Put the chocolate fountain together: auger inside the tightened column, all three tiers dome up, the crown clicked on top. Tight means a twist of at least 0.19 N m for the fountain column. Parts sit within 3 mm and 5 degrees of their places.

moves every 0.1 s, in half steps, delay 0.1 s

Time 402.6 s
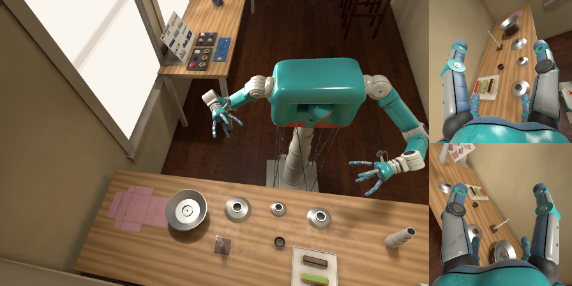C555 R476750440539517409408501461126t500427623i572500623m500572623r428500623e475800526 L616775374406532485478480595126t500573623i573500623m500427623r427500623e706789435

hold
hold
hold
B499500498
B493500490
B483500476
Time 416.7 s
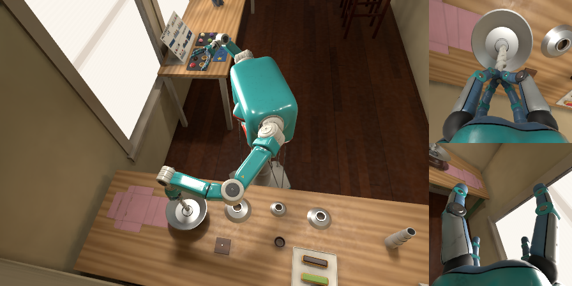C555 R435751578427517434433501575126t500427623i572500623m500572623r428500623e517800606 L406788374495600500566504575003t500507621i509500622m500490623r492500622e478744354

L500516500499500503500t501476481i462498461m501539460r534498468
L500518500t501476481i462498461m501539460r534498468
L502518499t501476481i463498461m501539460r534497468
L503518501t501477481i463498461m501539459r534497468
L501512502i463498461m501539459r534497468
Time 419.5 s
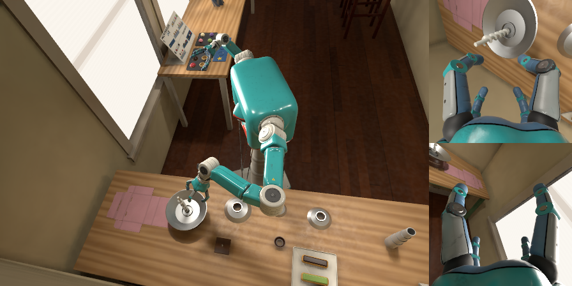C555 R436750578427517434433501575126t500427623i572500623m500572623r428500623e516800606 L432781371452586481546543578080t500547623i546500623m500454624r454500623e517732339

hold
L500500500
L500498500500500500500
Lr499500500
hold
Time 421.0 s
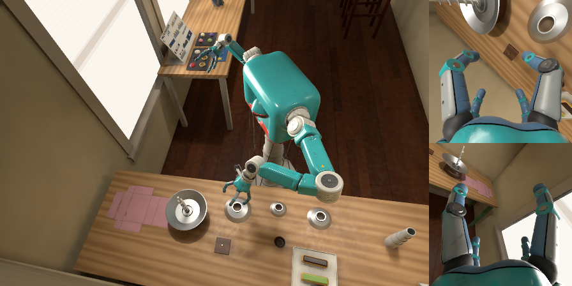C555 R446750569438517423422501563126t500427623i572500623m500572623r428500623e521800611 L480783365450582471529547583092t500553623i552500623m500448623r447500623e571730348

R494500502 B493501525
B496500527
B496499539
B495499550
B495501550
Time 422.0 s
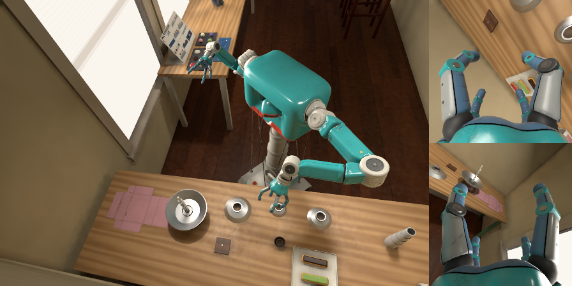C555 R437751547458517411410501543126t500427623i572500623m500572623r428500623e501800606 L518783357459582460509547588092t500553623i552500623m500448623r447500623e610730361

L502498500
hold
hold
hold
R502496500
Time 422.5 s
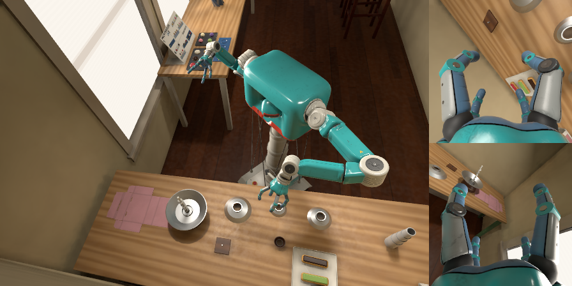C555 R437751548458517411410501543126t500427623i572500623m500572623r428500623e501800606 L518783357459582460509547588092t500553623i552500623m500448623r447500623e610730361

hold
R500498500 L500498500t500499500i499500500r501500500 B500500500
L504496489502494502500t500496500i495500500m500504500r504500500
L508494470507484507500t500492500i490500500m500510500r510500500
L515492446513472512500t500498500i497500500m500503500r503500500
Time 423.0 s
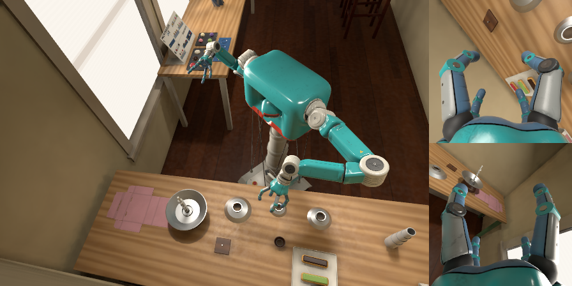C555 R437751548458517411410501543126t500427623i572500623m500572623r428500623e501800605 L518783356459582460507547588091t500552623i551500623m500448623r448500623e610730361

L526492427517460515500t500489499i484500498m500516498r516500498
L538492417518452517500t500501500i498500500m500502500r502500500
L552494414520448518500t500499500m500502500r502500500
L563496420521446520500t500497500i496500500m500504500r504500500
L573496426519444523500t500490499i488500498m500512498r512500498
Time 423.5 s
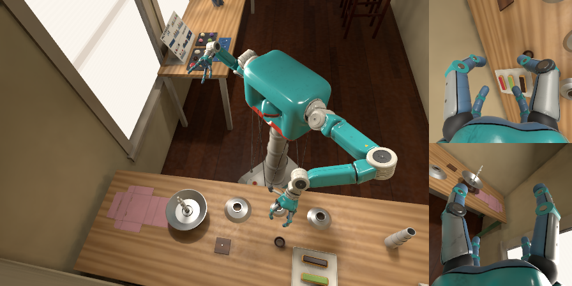C555 R437751548458517411410501543126t500427623i572500623m500572623r428500623e501800605 L527783336463583458467530589074t500546623i541500623m500458623r458500623e617723366

L578498433519446523500t500497500i496500500m500504500r504500500
L583500436519446521500t500498500i498500500m500503500r502500500
L588502443517444521500t500494499i494500499m500506499r507500499
L592502450517446521500t500497500i502500500m500498500r499500500
L597504455517444523500i502500501r498500501
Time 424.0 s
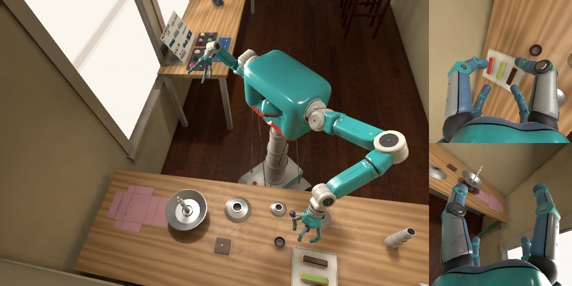C555 R437751548458517411410501543126t500427623i572500623m500572623r428500623e501800605 L549783318469584455422504563060t500539623i535500622m500465623r465500622e624709374

L596504460515444523500
L597506464515446523500
L599508467515446523500i501500500
L603508473513446524500
L604508479511444524500
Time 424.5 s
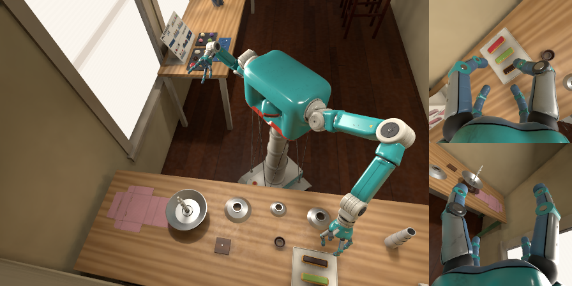C555 R437751548458517411410501543126t500427623i572500623m500572623r428500623e501800605 L576786307474584453404478514061t500537623i537500623m500463623r463500623e626701381

L603508483511444524500
L603510487513444524500
L603512493511446524500
L604514497509446525500
L605514503510444527500
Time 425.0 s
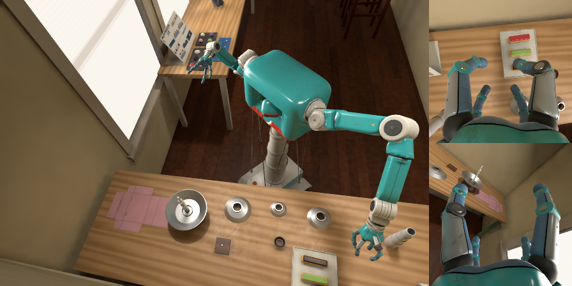C555 R437751548458517411410501543126t500427623i572500623m500572623r428500623e501800605 L605789302480584450418457461061t500537623i537500623m500463623r463500623e631701386

L602514508510446527500
L601516514513446524500
L600518520517444523500
L599518526526442519500
L595518534540444514500e494512483
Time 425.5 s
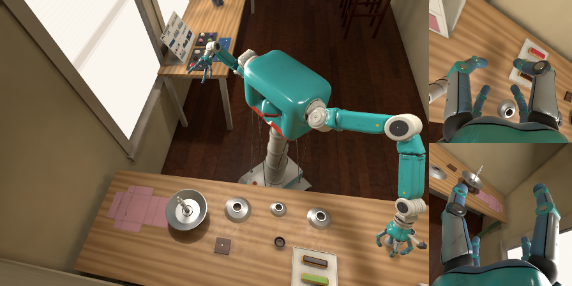C555 R437751548458517411410501543126t500427623i572500623m500572623r428500623e501800605 L634794305486586451462449423061t500537623i537500623m500463623r463500623e637704389

L588520541547444511500
L580520549548442506500
L570520553543446501500
L553516550536454499500
L538512543528462496500
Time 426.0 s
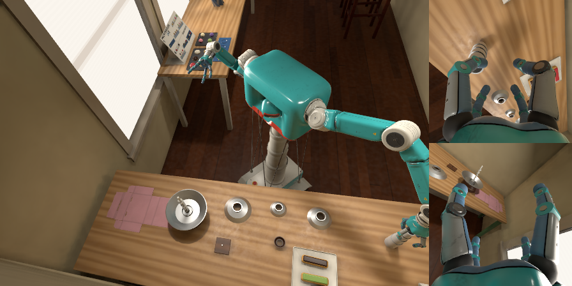C555 R437751548458517411410501543126t500427623i572500623m500572623r428500623e501800605 L657800318496599484514484402061t500537623i537500623m500463623r463500623e634709383

L527508531520474496500
L516504519512486498500
L506500507506494499500
L500498502
hold
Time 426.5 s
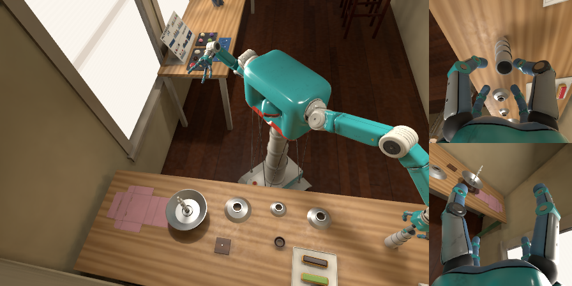C555 R437751548458517411410501543126t500427623i572500623m500572623r428500623e501800605 L664803326500600500536500407061t500537623i537500623m500463623r463500623e632712379

hold
L502498498
L502510489m500500501
L505524483i499500500r501500500
L503538487t500496500i494500499m500506500r507500499
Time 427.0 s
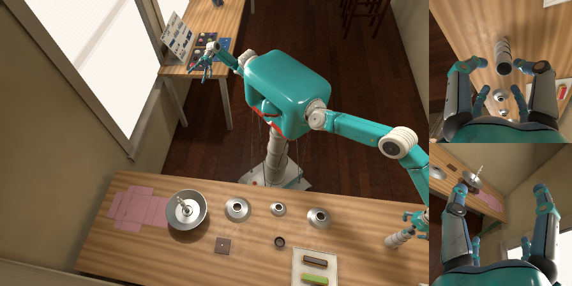C555 R437751548458517411410501543126t500427623i572500623m500572623r428500623e501800605 L664804325500600500536500407061t500537623i537500623m500463623r463500623e631713378

L501546496t500497500i497500500m500503500r503500500
L500546500t500494499i491500498m500509498r509500498
L502546500t500499500i499500500m500501500r500500501
L502542500t500497500i496500499m500505499r505500499
L500536500t500501501i502500501m500498501r497500501
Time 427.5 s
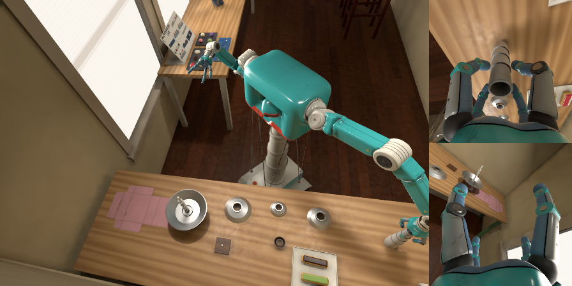C555 R437751548458517411410501543126t500427623i572500623m500572623r428500623e501800605 L664817323500600500536500407050t500532622i531500622m500469622r470500622e628723371

L500518500i502500501
hold
hold
Lt500495500i496500500m500505500r505500500
Li495500500
Lt500495500i495500500m500506500r506500500
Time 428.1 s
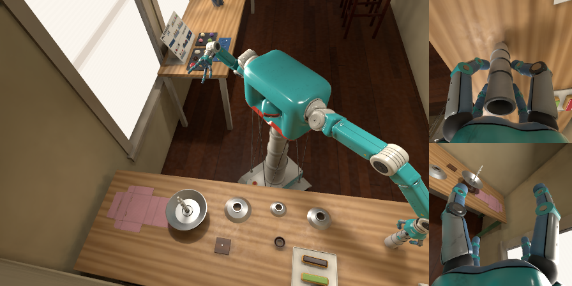C555 R437751548458517411410501543126t500427623i572500623m500572623r428500623e501800605 L664822323500600500536500407051t500532623i532500623m500468623r468500623e627727370

Lt500495500i495500500m500506500r506500500
Lt500495500i495500500m500505500r506500500
Lt500495500i495500500m500501500r506500500
Lt500494497i491500496m500510496r510500496
Lt500482491i474500487m500528486r527500486
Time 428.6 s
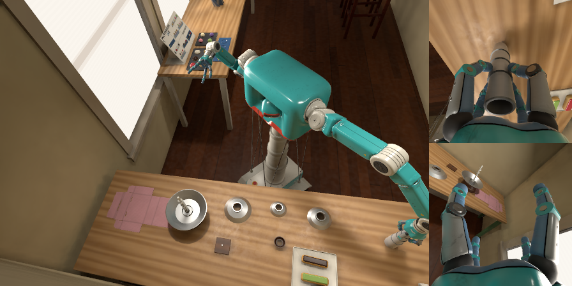C555 R437751548458517411410501543126t500427623i572500623m500572623r428500623e501800605 L664822323500600500536500407039t500526624i527500624m500473624r474500624e627727370

Lt500472482i461500473m500540472r539500472
Lt500470481i459500470m500542469r541500469
L500494500t500472482i459500470r539500470
L500480500t500473483r538500471
L500466500r538500472
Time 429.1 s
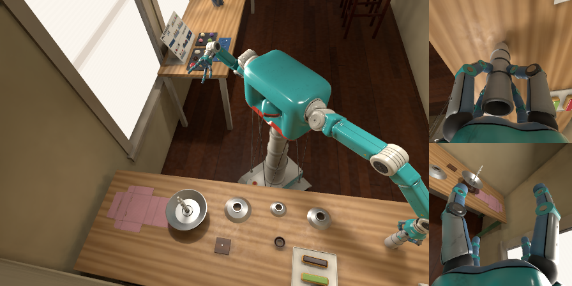C555 R437751548458517411410501543126t500427623i572500623m500572623r428500623e501800605 L664822323500600500536500407035t500523622i526500623m500475623r478500622e627727370

L500460502
L500464502
L500476500
hold
hold
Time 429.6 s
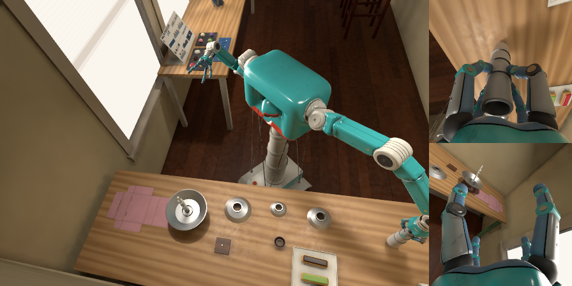C555 R437751548458517411410501543126t500427623i572500623m500572623r428500623e501800605 L664814323500600500536500407035t500522622i526500623m500475623r478500622e628721372

hold
L485480497500506500500
L464464495500510500500
L442452494500514500500t500473484i459499470m501542469r538499472
L425446491500518500500i459499470m501542469r538499472
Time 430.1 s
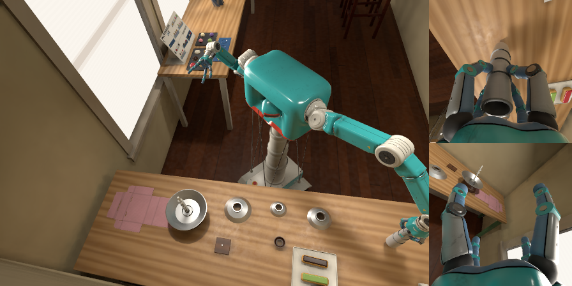C555 R438751548458517411410501543126t500427623i572500623m500572623r428500623e501800605 L661811323500600500532500405035t500522622i526500623m500474623r478500622e629717375

L416448489500520500500i459499469m501542468r538499472
L412452488500522500500i459499469m501542468r538498472
L407456486500522500500i459498469m501542468r538498472
L405458487500522500500i459498469m501542468r538498472
L408462488500522502500i459498469m502542468r538498472
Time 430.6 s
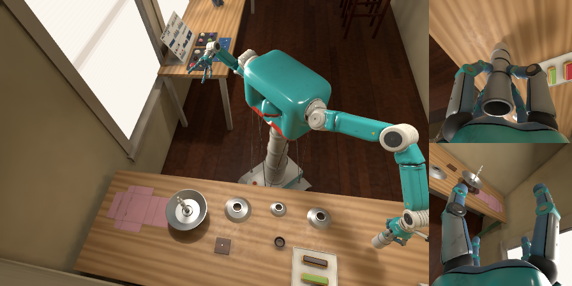C555 R438751548458517411410501543126t500427623i572500623m500572623r428500623e501800605 L637799319500600500513500401035t500522622i526500622m500474623r478500622e631707381

L405464487500522502500i459498469m502542468r538498472
L403466487500520500500i459498469m502542469r538498472
L403468487500520500500t500474484i459498469m502542469r538498472
L403468487500522500500i459498469m502542469r538498472
L403470485500522500500i459498470m502542469r538498473
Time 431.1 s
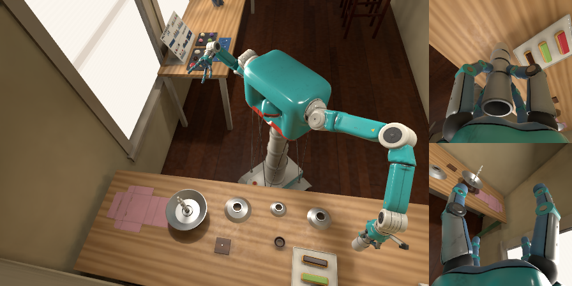C555 R437751548458517411410501543126t500427623i572500623m500572623r428500623e501800605 L611790316500600500493500400035t500522622i526500622m500474623r478500622e629707380

L403474485500522500500i459498470m502542469r538498473
L401476486500522502500i459498470m502542469r538497473
L401478488500520502500t500474485i458498469m502542469r538497473
L401480488500520500500i458497469m502542469r538497473
L405486487500520500500i458497469m502542469r537497473
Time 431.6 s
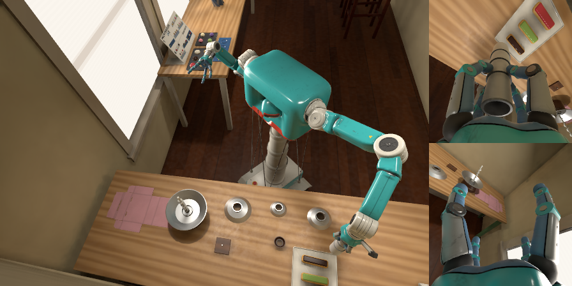C555 R437751548458517411410501543126t500427623i572500623m500572623r428500623e501800605 L584784312500600500473500404035t500522621i526500622m500474623r478500622e623715371

L409492486500520500500i458497469m502542469r537497473
L429500490500516500500i458497469m502542469r537497473
L450504494500510500500i458497469m502542469r537497473
L475502497500506500500i458497469m502542469r537497473
Li458497468m502542468r537497473
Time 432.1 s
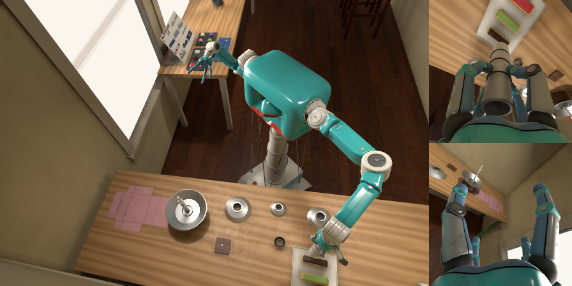C555 R437751548458517411410501543126t500427623i572500623m500572623r428500623e501800605 L562784308500600500458501409035t500522622i526500622m500474623r478500622e611726362

Lt500475485i458497468m502542468r537497473
Li458497469m502542469r537497474
Li459497469m503542469r537497474
Li458497469m503542469r537497474 B501500493
Lt500475486i458497469m503542469r537497474 B502500482
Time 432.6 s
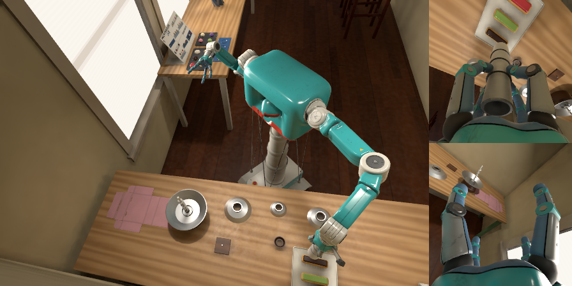C555 R437751548458517411410501543126t500427623i572500623m500572623r428500623e501800605 L561784308500600500457500410035t500522621i526500622m500474623r478500622e610726362

Li458497469m503542469r537496474 B503500468
R501498504 L497496503i458497468m503542468r537496474 B505499455
Li458497468m503542468r537496474 B507498444
L494496500i458497468m503542468r537496474 B507498436
Li458497468m503542468r537496474 B507498429
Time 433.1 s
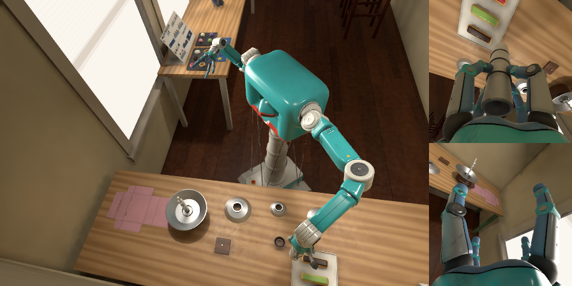C555 R443751560447517417416501554126t500427623i572500623m500572623r428500623e513800609 L536784307500600500446500416035t500522622i526500622m500474623r478500622e591726354

R504496500 Li459497468m503542468r537496474 B508496426
Li459496468m503542468r537496474 B509494427
Lt501476486i459496469m503542468r536496474 B509494428
Li459496469m503542468r536496474 B508493432
Li459496469m503542468r536496474 B507491442
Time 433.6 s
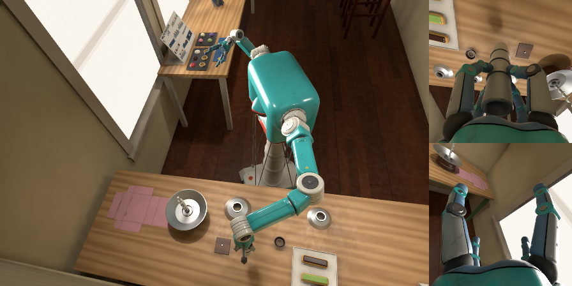C555 R461751585426517435434501575126t500427623i572500623m500572623r428500623e543800612 L479784316500600500425501434035t500522622i526500622m500474623r478500622e545727345

Li459496470m503542468r536496475 B506489452
L501494502t501476487i459496470m503542468r536496475 B505488461
R499498501 Li459496470m503542468r536496475 B502487470
Lt501476487i459496469m503542468r536496475 B500486481
L508494497t501476487i459496469m503542468r536496475 B498485490
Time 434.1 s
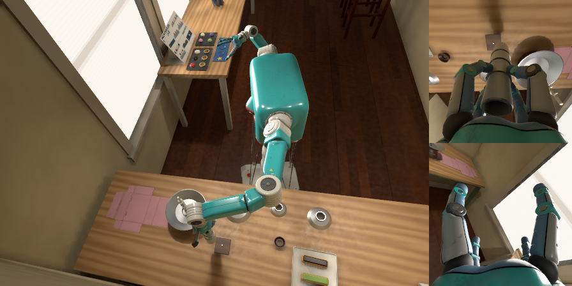C555 R475751597415517450450501586126t500427623i572500623m500572623r428500623e561800609 L441784330501600500414501450035t500522622i526500622m500474623r478500622e513726346

R503496500 L507494498t501476487i459496469m503542467r536496475 B501485496
R503496500 L506494500t501476487i459496469m503542467r536495475 B510484498
Lt501476487i459496469m503542467r536495475 B522485506
Lt501476487i459496469m503542468r536495475 B534487517
L491500498500500500500t501476487i459496469m503542468r536495475 B543488521
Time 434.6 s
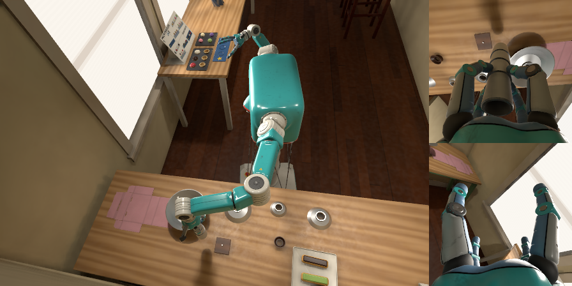C555 R476750601412517455454501589126t500427623i572500623m500572623r428500623e560800608 L429783336500600500411500454035t500522622i526500622m500475623r478500622e499726348

Lt501476487i459496469m503542468r536495475 B550489522
R499498502 L502494501t501476487i459496469m503542468r536495476 B557490522
Lt501476487i459496469m503542468r536495476 B561491522
Lt501476487i459496469m503542468r536495476 B563492522
L500498500t501477487i459496469m504542468r536495476 B561494523
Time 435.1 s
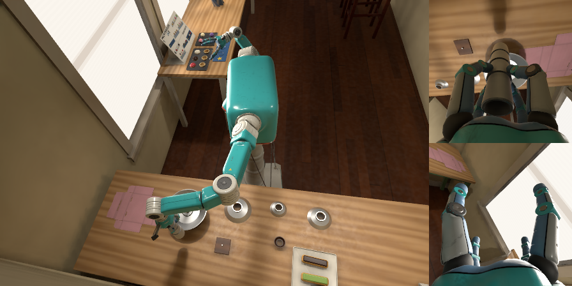C555 R445751603412517455454501589126t500427623i572500623m500572623r428500623e531800610 L398784338500600500411500455035t500522622i526500622m500475623r478500622e469726350

Lt501477487i459496469m504542468r536495476 B559495523
Li459496469m504542468r535495476 B553495523
L503494500t501477488i459495469m504542468r535495476 B546496523
Lt501477488i459495469m504542468r535495476 B537497523
Lt501477488i459495469m504542468r535495476 B526497522
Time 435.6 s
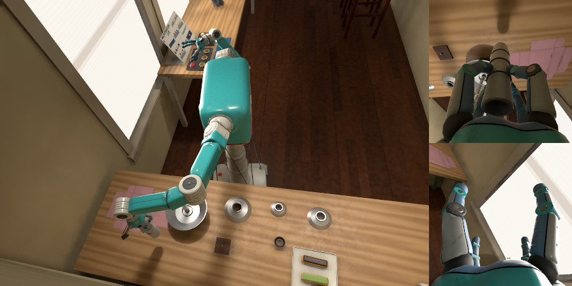C555 R413751605412517455454501589126t500427623i572500623m500572623r428500623e500800612 L367784340500600500411500454035t500523622i526500622m500475623r478500622e439726352

Lt501477488i459495469m504542467r535495476 B514497520
Lt501477488i459495469m504542467r535495476 B505498518
R511496499 L507494501t501477488i459495469m504542468r535495477 B500499517
Lt501477488i459495469m504542468r535494477 B499499521
R499498499 L500496500t501477488i459495469m504542468r535494477 B499500529
